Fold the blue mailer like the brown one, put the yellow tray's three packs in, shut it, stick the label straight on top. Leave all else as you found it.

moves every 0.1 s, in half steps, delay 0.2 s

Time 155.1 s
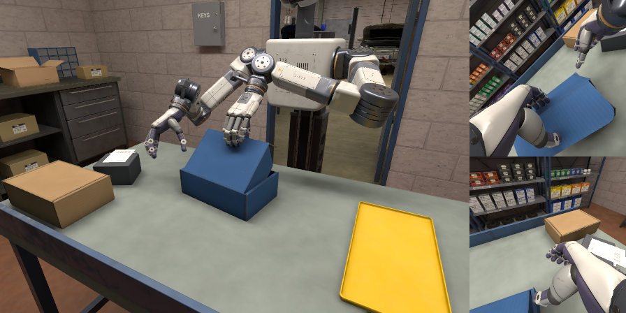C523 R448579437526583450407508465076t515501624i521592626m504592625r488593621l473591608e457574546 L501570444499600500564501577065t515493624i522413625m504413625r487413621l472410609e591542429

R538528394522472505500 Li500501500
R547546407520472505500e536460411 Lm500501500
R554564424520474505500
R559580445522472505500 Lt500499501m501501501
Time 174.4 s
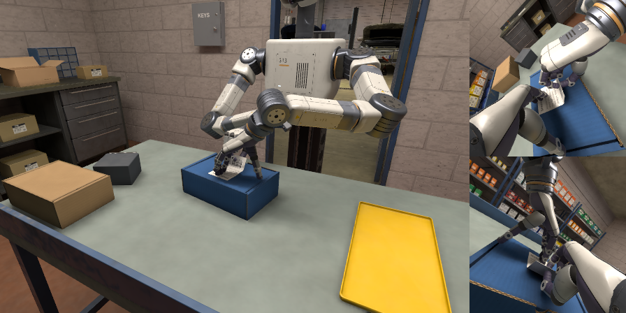C523 R496588441464583458441444441000t518538606i519550607m507545562r490543555l478542551e476587536 L502588424504600498588495453096t515512623i521394624m504394625r487393622l472396602e598550429

R497492496t500489502i499510500m500499507r500498506l501498505
R497490496t500491502r500498505l500498504 Lm501499502
R497490496t500494500m500500506r500498507
Rm500500505l501498503
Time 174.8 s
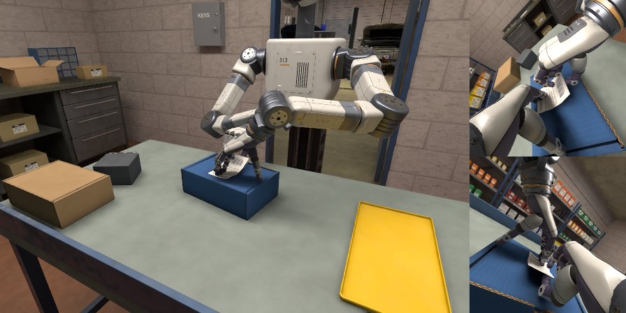C523 R496587441464583458441444441010t517528606i518561607m507545565r490542558l478540552e476587536 L502589424501600498588498453096t515512623i521394624m504394624r487393622l472396602e599550429

Rt500499498m500499505r500500504l501499503
Rt500501498r500500502
Rt500502499
Rt500502499r500500501l500500501
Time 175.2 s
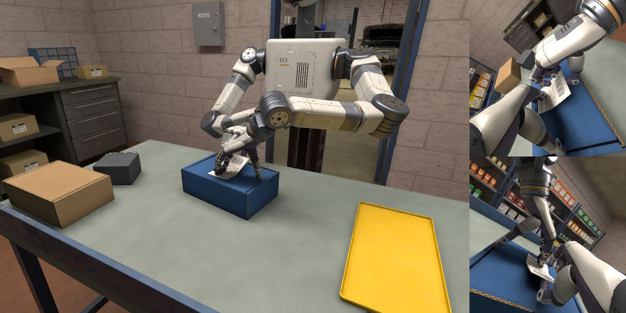C523 R496586440464583458441444441015t517523607i518563607m507544573r490540565l479538557e476586536 L502589424501600498588498453096t515512623i521394624m504394625r487393622l472396602e599550429

Rt500502499
Rt500502498l500500501 L500520500
Rt500502499l500501501
Lm500499502
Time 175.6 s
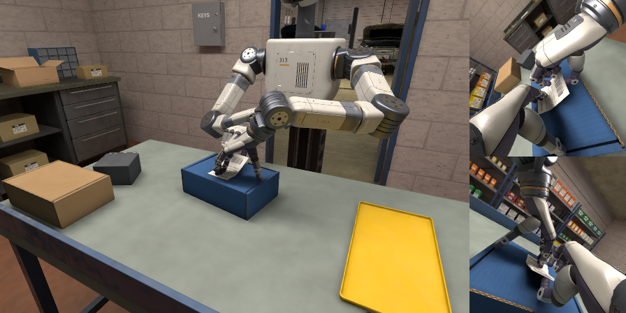C523 R496586441464583458441444441012t517526606i518563607m507543574r490540566l479538558e476586536 L502589424501600498588498453096t515512623i521394624m504394625r487393622l472396602e599550429

R503498504
R512494515t500502501 Lm500498502
R520490526t500504500 Lm500498501
R524488532t500503500
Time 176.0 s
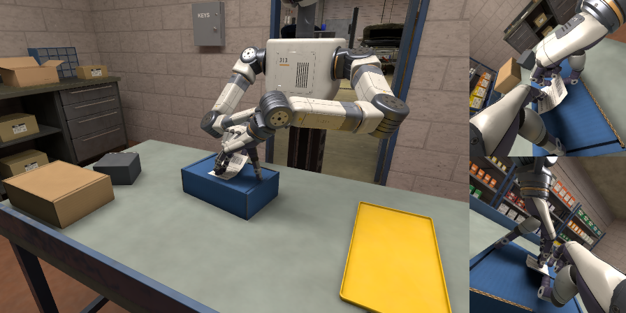C523 R497585441464583457441444442010t517528605i518563607m507543574r490540566l478539559e476587536 L502589424501600498588498453096t515512623i521394624m504394626r487393622l472396602e599550429

R518480531504498497500t500502500
R503462526512490495500t500500501e482486495
R482448518521482490500t500500501e464472491 L500514500
R462448512524476488500 L500498500m500498500
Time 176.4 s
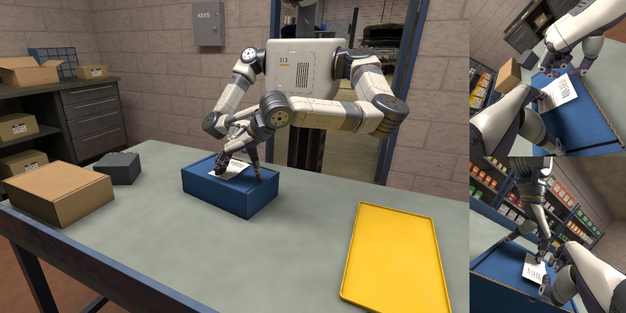C523 R501583447464583458441445441007t517531605i518563607m507543574r490540566l478539559e477588537 L502589424501600498588499453096t515512623i521394624m504394626r487393622l472396602e599550429

R453460510526476489500 L508488511
R441476506526476489500 L528488539
R436488501526474489500 L541498552m500501500
R436500499524474488500 L531518536m500501499
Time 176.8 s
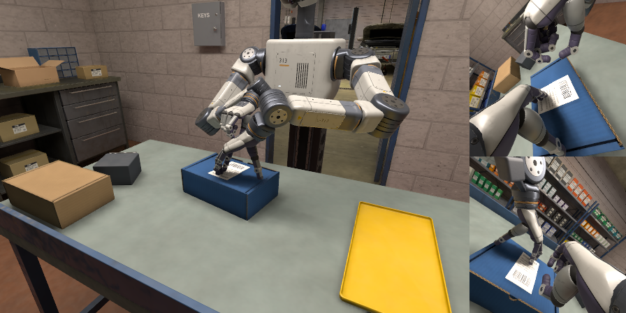C523 R496573451476591467447459425007t517531606i518563607m507543574r490540566l478539559e470582536 L502588424503600498588496453096t515512623i521394624m504392626r487393622l472396602e599549429

R434504498524476488500 L510528512
R431508499526476489500
R431508499526476489500 L498510499m500500501
R433506504524476488500 L501492498
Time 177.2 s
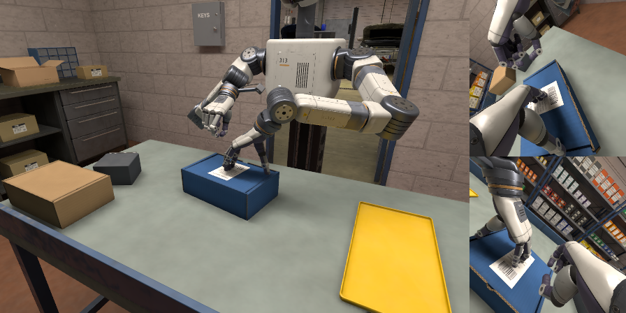C523 R482572452490598483461480410007t517531606i518563607m507543574r490540566l478539559e459575542 L508589431503600497588496453096t515512623i521394624m504394624r487393622l472396602e606551429

R430504509522478488500 L509482509
R423502519513484491500 L528484534e525490495
R417500527506492496500 L538500548e539498498
R411500534503498499500 L528520534
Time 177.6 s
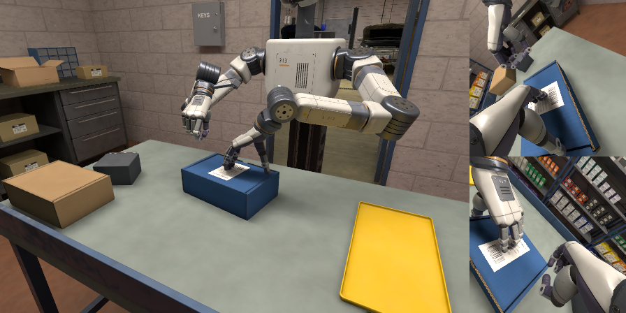C523 R468574453499600498475498403007t517531606i518563607m507543574r490540566l478539559e453569546 L509587433504600498588495453096t515512623i521394624m504394625r487393622l472396602e608550428

R423502528 L510530512
R454504515 L498522499
R485504504
hold
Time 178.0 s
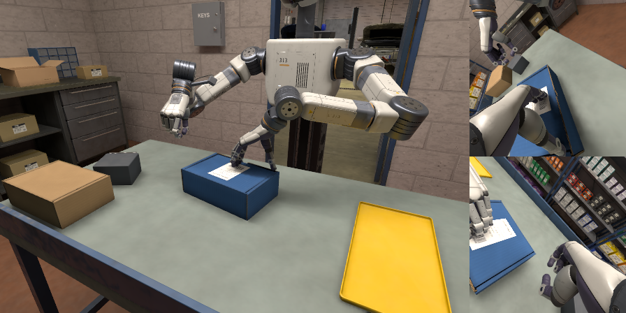C523 R453573459500600500477500403007t517531606i518563607m507543574r490540566l478539559e449567553 L513589439503600497588496453096t515512623i521394624m504394625r487393622l472396602e612551428

L501514498
Lm499498501
hold
hold
